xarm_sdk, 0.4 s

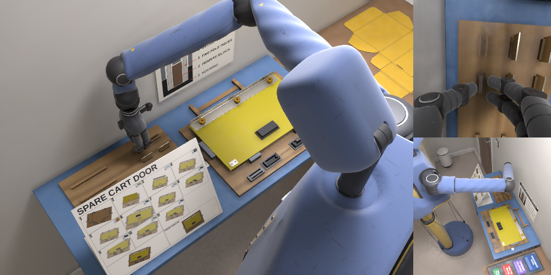R 795 -192 41, 0 -1 -100, -97 23 0, 16, tips 0 -20 176, 15 18 178, -15 18 178. Base. Camera 17 407 1402, 36 -46 -81, -79 -62 1
arm.set_servo_cartesian([795.1, -192.4, 41.1, 179.9, -0.4, -103.5])
arm.set_gripper_position(87)
arm.move_thumb(0.0, -19.9, 176.0)
arm.move_index(15.2, 18.0, 177.8)
arm.move_middle(-15.2, 18.4, 178.4)
base.move(0.0, 0.0, 0.0)

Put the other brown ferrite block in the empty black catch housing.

arm.set_servo_cartesian([796.7, -193.9, 26.1, 179.9, -0.4, -103.5])
arm.set_gripper_position(89)
arm.move_thumb(0.0, -19.4, 175.9)
arm.move_index(15.2, 18.1, 177.7)
arm.move_middle(-15.2, 18.3, 178.4)
